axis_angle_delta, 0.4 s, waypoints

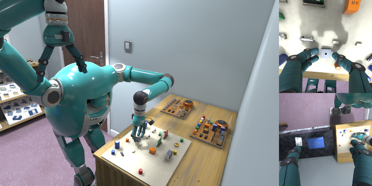R 330 -291 448, 0 0 -100, 0 100 0, 126, tips 0 -75 146, 12 74 147, -12 74 147. L 405 45 31, 0 0 -100, 13 -99 0, 34, tips 0 26 145, 12 -25 147, -12 -25 146. Base. Camera 850 -575 624, -54 74 -40, 79 61 5

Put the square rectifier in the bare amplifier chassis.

left position: 0.0 0.0 -0.6; rotation: -0.40 -0.90 0.15 0.1; gripper: 2.7; thumb: 0.0 -0.4 0.0; index: 0.0 0.5 0.0; middle: 0.0 0.4 0.0
